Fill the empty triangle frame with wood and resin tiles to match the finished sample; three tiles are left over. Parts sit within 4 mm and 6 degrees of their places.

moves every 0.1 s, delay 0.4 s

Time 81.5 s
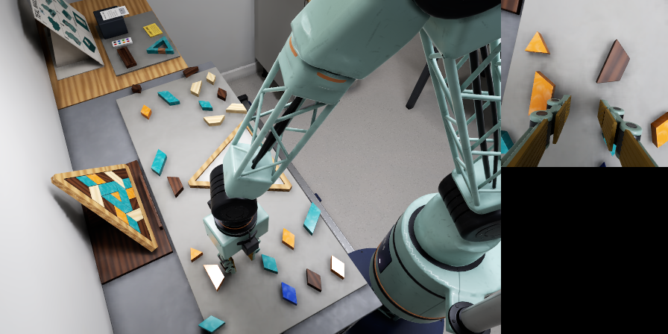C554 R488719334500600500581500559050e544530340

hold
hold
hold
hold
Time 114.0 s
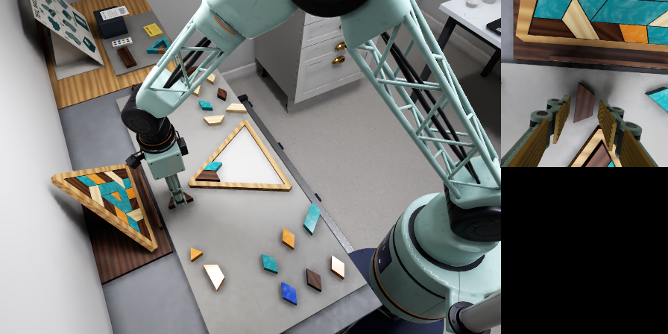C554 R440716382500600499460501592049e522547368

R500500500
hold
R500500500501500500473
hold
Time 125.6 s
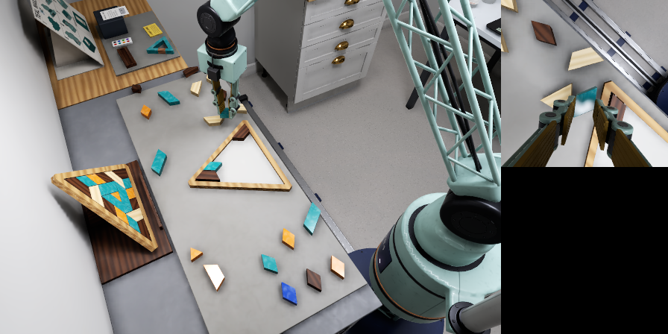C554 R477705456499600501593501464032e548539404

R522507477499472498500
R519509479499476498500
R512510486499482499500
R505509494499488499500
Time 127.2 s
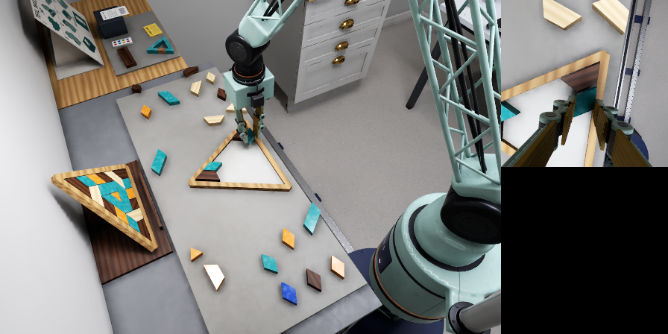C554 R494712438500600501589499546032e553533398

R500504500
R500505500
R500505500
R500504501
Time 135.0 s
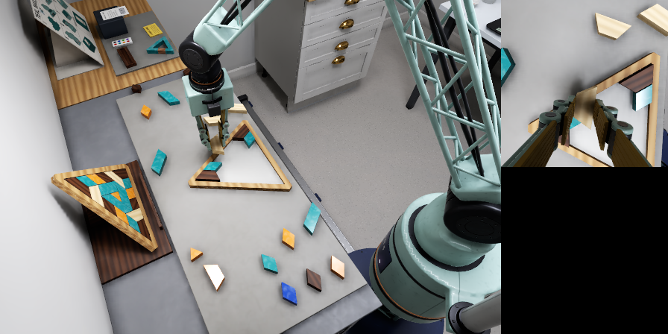C554 R468705419499600502594501535032e544535385

R502509492498496499500
hold
R499501500499499500500
hold
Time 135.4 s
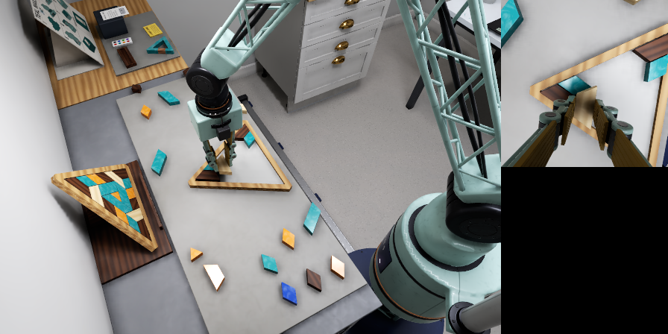C554 R473709405499600501590500544032e544533378

hold
R500501500
R500502500
R500504500
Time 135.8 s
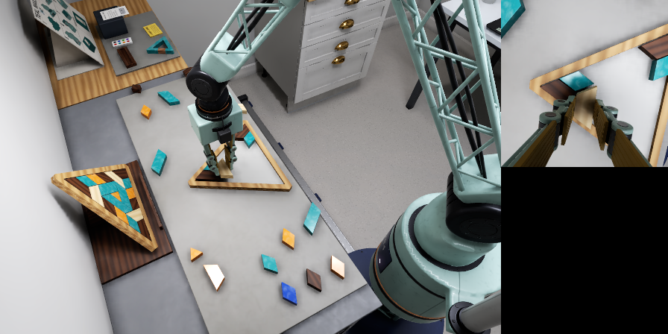C554 R473710404500600500589500546032e543534379

R500505500
R500505500
R500505500
R500505500
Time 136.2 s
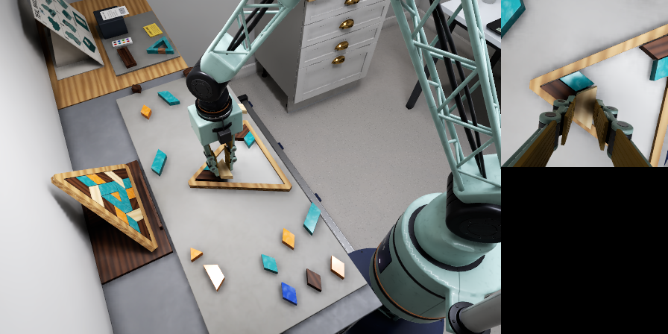C554 R473711404500600500589500546032e542534379

R500505500
R500504500
R499503499
R498501499
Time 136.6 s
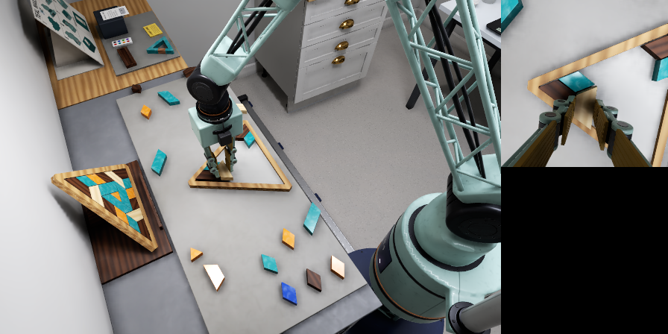C554 R473713404500600500589500546032e541536380

hold
R500500500500500500510
R500501500500500500505
hold
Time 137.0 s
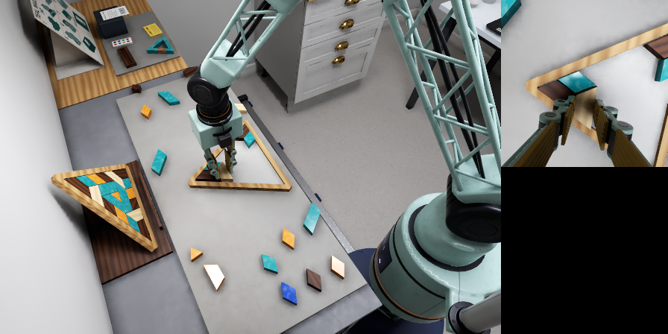C554 R473715404500600500589500546032e540536380

hold
R500500500
hold
hold
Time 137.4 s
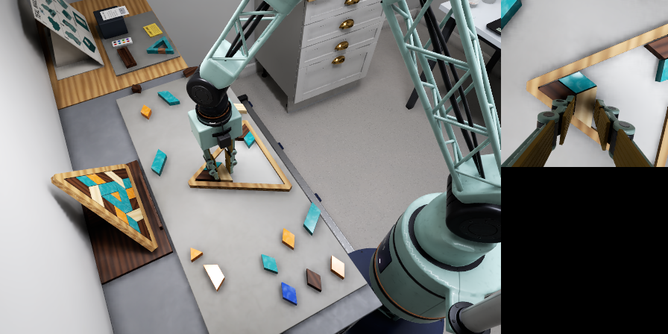C554 R472715404500600500589500546037e540536380

R500494500
R500487498500501500512
R498480489500503500500
R495479479500505500500
R492483466500505500500
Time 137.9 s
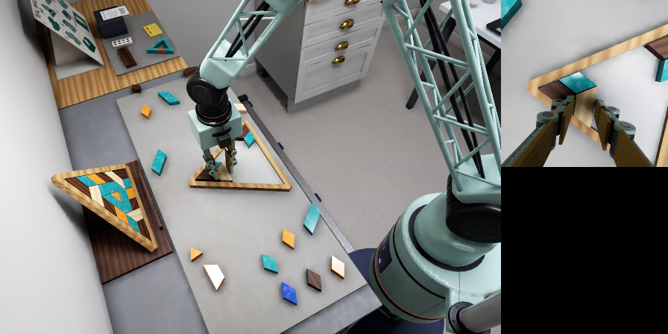C554 R472714404500600500589500546037e540536380

R490487456500505500500
R488493451500506499500
R488495451499506499500
R488498451498506500500
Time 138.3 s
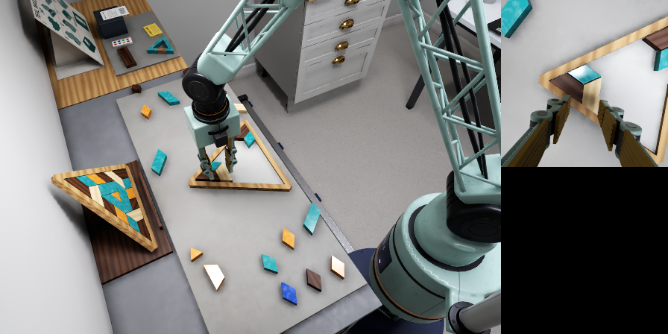C554 R471706398499600500591500541049e544533376

R488499450498505501500
R488501450498505501500
R487503450498506500500
R487506451498506500500
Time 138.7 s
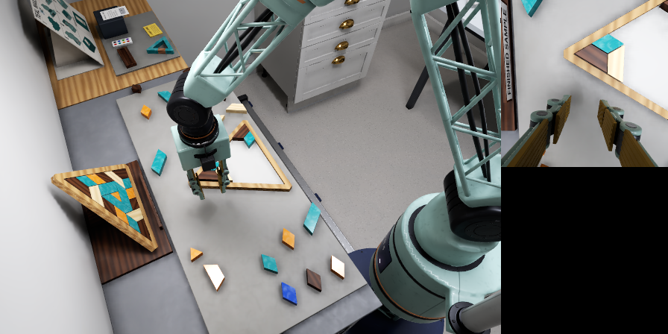C554 R466703375500600501595499532049e544531361

R488509452498505500500
R491512460498505501500
R493513470498506501500
R496513483498505501500
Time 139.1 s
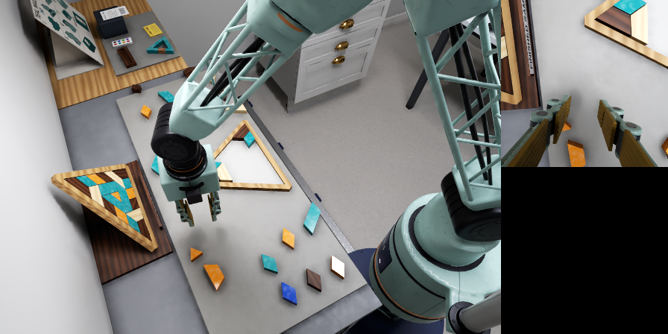C554 R461704353500600502597499524049e540533350

R498511494498503500500
R500506499
hold
R500500500499500501500
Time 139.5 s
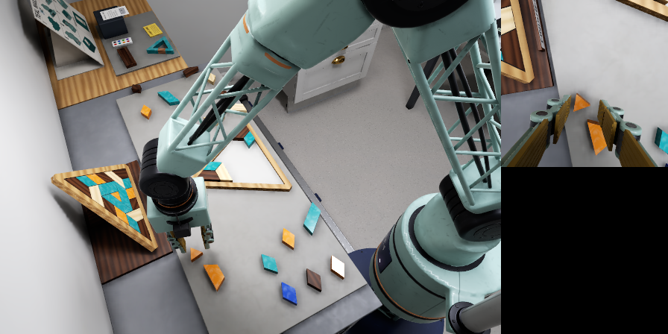C554 R458710339500600502599500516049e535536343

hold
hold
R500508501500501500500
R500515501
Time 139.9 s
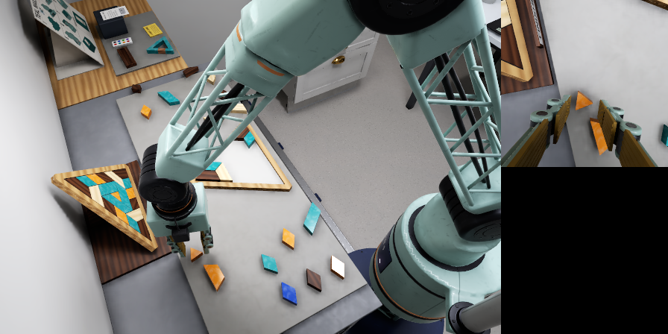C554 R458711339500600500599500515049e534537343

R500517500
R501513500
R500508500
R500505500
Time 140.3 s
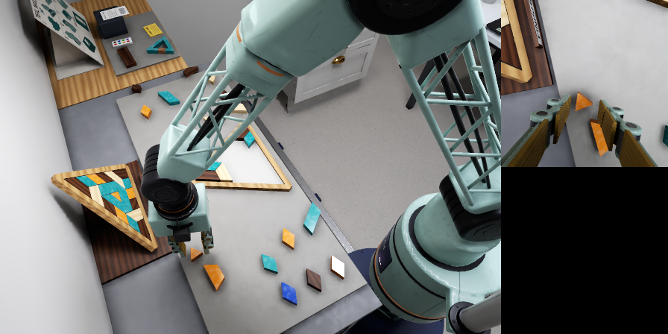C554 R458713339500600500599500514049e533537344

hold
R500501500
hold
R500500500500500500472
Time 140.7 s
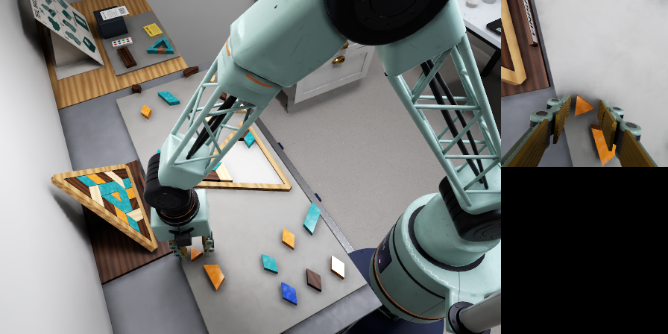C554 R458718339500600500599500514049e529540343

hold
hold
hold
hold
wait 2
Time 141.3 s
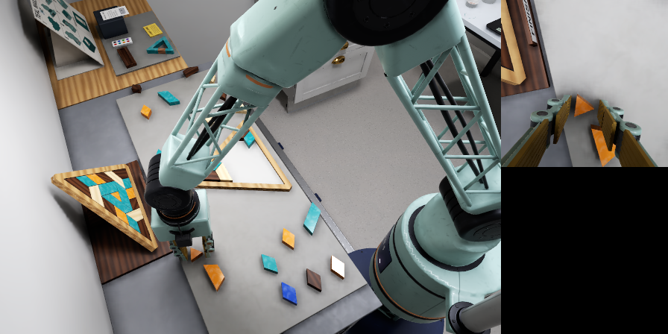C554 R458719339500600500599500514044e529540343

hold
R500494500
R501487502500499500500
R504480510500492500500
R507478520500485500500
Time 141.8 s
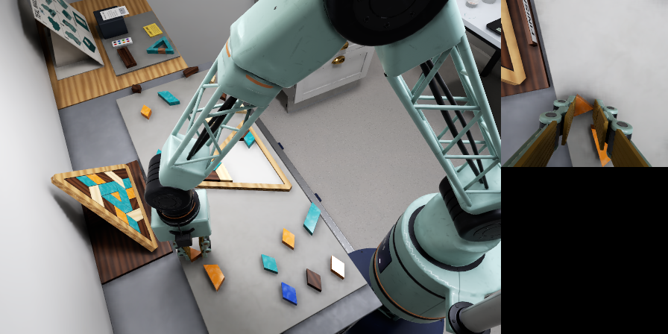C554 R458719339500600500599500514031e529540343

R511481531500481499500
R515487539500481499500
R516492544500481499500
R516493545501481500500
